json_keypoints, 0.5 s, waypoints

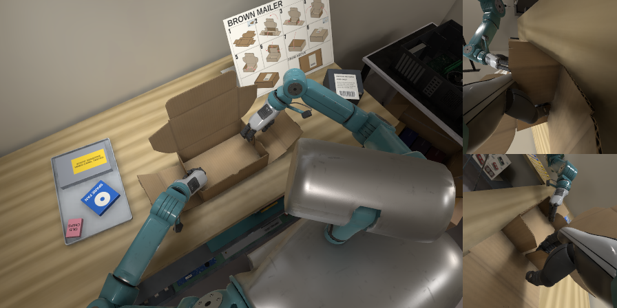R 523 -145 52, 17 0 -99, 0 100 0, 43, tips 15 18 124, 21 76 125, 4 76 125. L 520 118 24, 70 -1 -71, 0 100 -1, 0, tips 16 -38 124, 21 -49 125, 6 -51 125. Base. Camera 81 218 913, 42 -25 -87, -53 -85 -1
{"right": {"points": [502.7, -145.2, 170.5, 523.0, -176.6, 52.2, 522.8, -113.4, 52.3], "thumb": [15.3, 17.5, 124.0], "index": [21.1, 75.7, 125.1], "middle": [4.4, 75.7, 125.0]}, "left": {"points": [435.6, 118.8, 109.8, 519.7, 127.9, 24.1, 519.6, 107.9, 24.2], "thumb": [15.6, -38.3, 123.7], "index": [21.3, -49.3, 125.3], "middle": [6.1, -50.7, 124.6]}, "base": [0.0, 0.0, 0.000]}

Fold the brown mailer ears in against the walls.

{"right": {"points": [495.9, -131.2, 201.7, 515.3, -162.6, 83.3, 515.1, -99.5, 83.3], "thumb": [15.5, 17.4, 124.0], "middle": [4.7, 75.5, 125.3]}, "left": {"points": [433.8, 119.8, 102.0, 519.2, 129.0, 17.6, 519.1, 109.0, 17.7], "thumb": [23.9, -76.1, 101.8], "index": [17.7, -22.2, 110.1], "middle": [5.1, -40.0, 118.6]}, "base": [-0.7, 0.6, 0.001]}
